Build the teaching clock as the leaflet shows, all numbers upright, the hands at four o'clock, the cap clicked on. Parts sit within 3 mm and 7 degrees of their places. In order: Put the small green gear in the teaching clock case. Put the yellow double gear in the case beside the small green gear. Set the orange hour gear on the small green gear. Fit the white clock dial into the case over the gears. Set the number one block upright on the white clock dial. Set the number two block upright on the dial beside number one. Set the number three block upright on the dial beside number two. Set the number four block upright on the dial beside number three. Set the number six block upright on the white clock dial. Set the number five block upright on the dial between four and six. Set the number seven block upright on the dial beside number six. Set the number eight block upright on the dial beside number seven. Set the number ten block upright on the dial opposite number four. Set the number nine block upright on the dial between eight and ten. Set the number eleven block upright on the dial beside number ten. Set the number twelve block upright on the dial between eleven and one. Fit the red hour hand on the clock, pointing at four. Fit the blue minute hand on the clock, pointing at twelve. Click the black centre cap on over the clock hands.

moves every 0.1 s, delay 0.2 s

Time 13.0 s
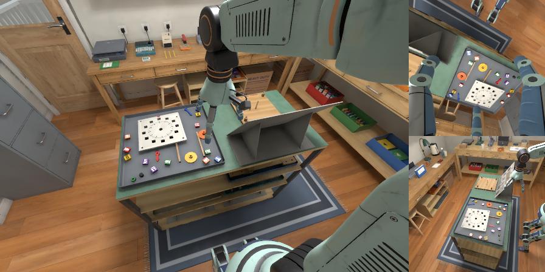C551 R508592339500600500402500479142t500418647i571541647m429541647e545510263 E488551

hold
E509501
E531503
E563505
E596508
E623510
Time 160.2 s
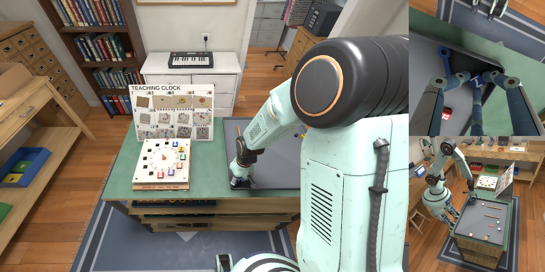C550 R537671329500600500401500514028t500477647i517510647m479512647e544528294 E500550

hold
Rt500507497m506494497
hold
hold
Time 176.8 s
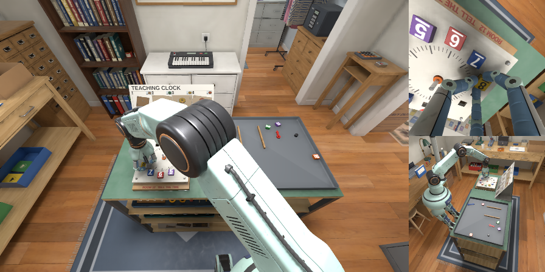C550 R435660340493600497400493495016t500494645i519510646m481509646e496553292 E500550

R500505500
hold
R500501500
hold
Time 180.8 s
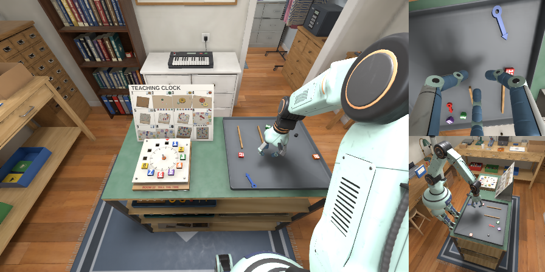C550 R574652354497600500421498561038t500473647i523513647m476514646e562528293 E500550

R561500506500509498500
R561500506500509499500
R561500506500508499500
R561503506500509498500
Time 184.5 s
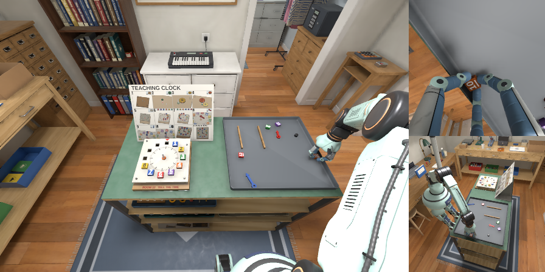C550 R638672360500600500443500582020t500480647i507505646m479513646e596555304 E500550

hold
Rt500506497i494497497
R500499500
R500492500t500506497
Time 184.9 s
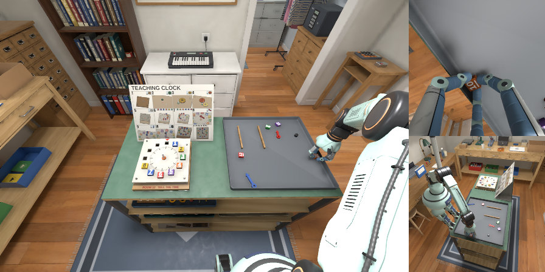C550 R638672360500600500443500582018t500481647i507504645m480512646e596555304 E500550

R500483500i494496497m508494497
R499467500500499500500m508494496
R495455500m509494496
R479456499500496500500t500507497
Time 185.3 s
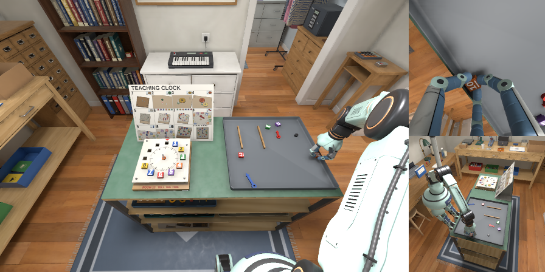C550 R638668360500600500443500582018t500481646i507504645m480513646e595553303 E500550

R460465500500491500500t500508497i492496496m510493496
R447480501500489500500i492496495m510493495
R440492501500488500500
R439499500500487500500
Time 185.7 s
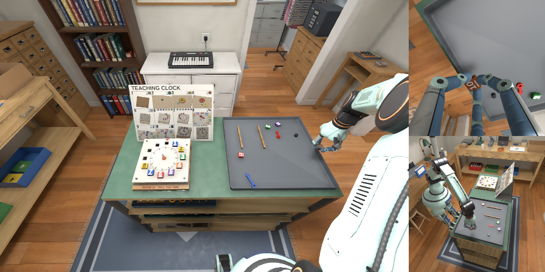C550 R631652360500600501439499580018t500481646i507504646m480512646e587541298 E500550

R439500500501487501500
R439500501501487501500
R439500501500487500500
R437500500500487500500
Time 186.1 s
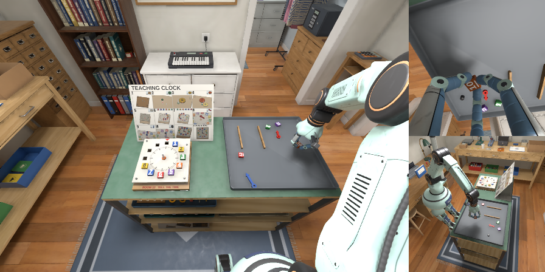C550 R602648360501600502424499565018t500481646i506504645m480512646e573532295 E500550

R437500500501487501500
R437500500501487501500
R438500500501487500500i493497496
R440500500501487500500
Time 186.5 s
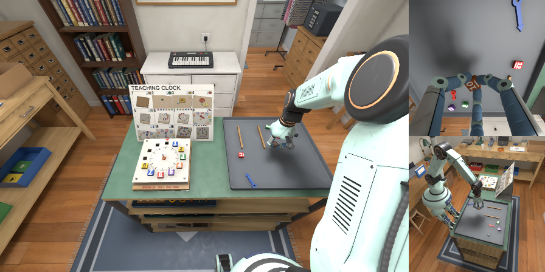C550 R575648360501600503412499548018t500481646i506504645m480512646e561528293 E500550

R438500501501487500500
R438500501501487500500
R438500500501487501500
R440500500500487501500
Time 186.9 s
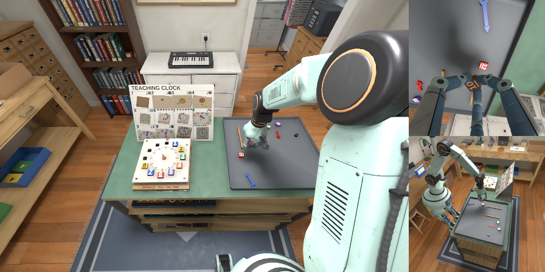C550 R551648360501600505405499532018t500481646i507504645m480512646e550527292 E500550

R440500501500487500500
R437500501501487500500
R437500500501487500500
R439500500501487500500
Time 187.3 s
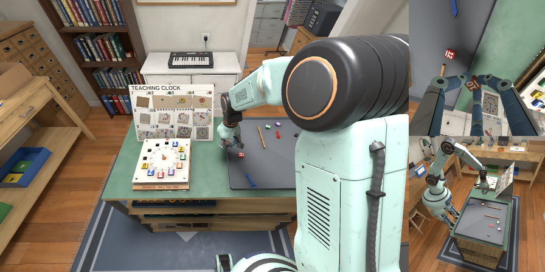C550 R520648360500600505401500510018t500481646i507504645m480512646e538528293 E500550

R438500501501487500500
R438500501501487500500
R439500500501487500500
R438500500501487500500i494497497m510492495
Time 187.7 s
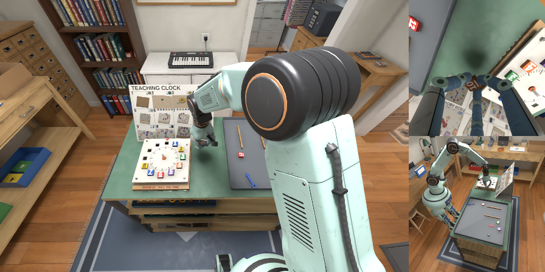C550 R493648360500600507400501490018t500481646i507504645m480512646e526533294 E500550

R437500500501487499500
R439500500502487499500
R439500500502487500500
R439502500501487500500
